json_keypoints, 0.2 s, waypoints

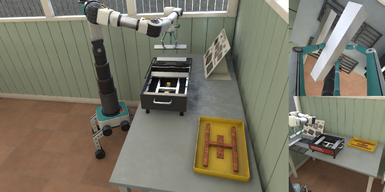R 582 -91 175, 1 1 -100, -49 -87 -1, 67, tips 0 -48 199, 30 19 198, -31 19 199. Base. Camera -66 -1710 908, 19 80 -57, 95 -29 -9
{"arm": {"points": [581.2, -91.7, 295.2, 603.6, -53.1, 175.6, 561.1, -129.0, 174.8], "thumb": [0.0, -47.7, 199.2], "index": [29.9, 19.4, 198.5], "middle": [-30.8, 19.1, 198.8]}, "base": [0.0, 0.0, 0.000]}

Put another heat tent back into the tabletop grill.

{"arm": {"points": [554.1, -149.5, 337.0, 571.9, -118.0, 217.1, 537.0, -180.3, 216.8], "thumb": [0.0, -24.6, 196.0], "index": [24.7, 2.6, 195.6], "middle": [-26.5, 3.2, 196.5]}, "base": [0.0, 0.2, 0.000]}
